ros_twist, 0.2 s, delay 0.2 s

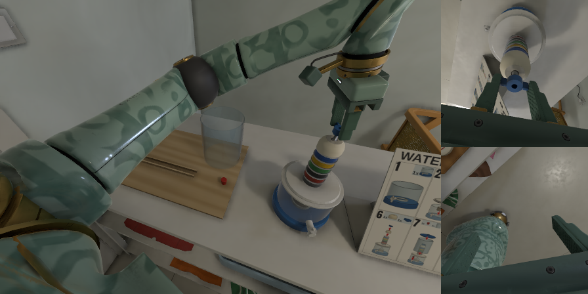R 297 -386 737, 0 0 -100, -13 -99 0, 110. L 560 26 1105, 10 -17 -98, 87 49 1, 41. Base. Head 36 42. Camera 151 49 1335, 60 44 -67, 59 -81 0

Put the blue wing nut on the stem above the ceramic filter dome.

right_twist: {linear: {x: 0.000, y: 0.000, z: 0.000}, angular: {x: 0.00, y: 0.00, z: 0.00}}
right_gripper: {position: 0.110}
left_twist: {linear: {x: 0.001, y: 0.001, z: -0.020}, angular: {x: 0.00, y: 0.00, z: 0.00}}
left_gripper: {position: 0.031}
cmd_vel: {linear: {x: 0.000, y: 0.000}, angular: {z: 0.00}}
head: {pan: 0.00, tilt: 0.00}
